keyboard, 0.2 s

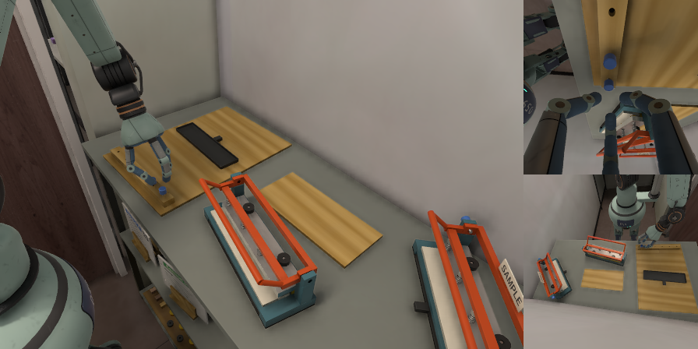R -225 531 644, 32 90 -31, 92 -22 31, 31, tips 0 -24 146, 20 12 146, -20 12 146. Base. Camera 614, 2 63 78, 100 -3 0

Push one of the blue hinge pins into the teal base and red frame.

> a7 f12 w4 l1
